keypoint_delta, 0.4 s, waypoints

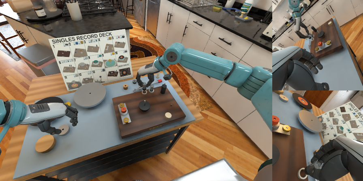R 44 446 434, 0 100 0, -93 0 37, 11, tips 15 34 123, 24 60 125, 7 61 125. L -241 388 179, -1 100 1, -73 0 -68, 34, tips 15 -22 124, 24 -71 125, 6 -71 125. Base. Head -18 49. Camera 561, 0 75 66, 100 0 0

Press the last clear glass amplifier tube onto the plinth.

R502509500490500504510500496t504532485i496483493m498483492 L500500500496500497503500503t500500500i500500500m500500500 B500501500 E503500
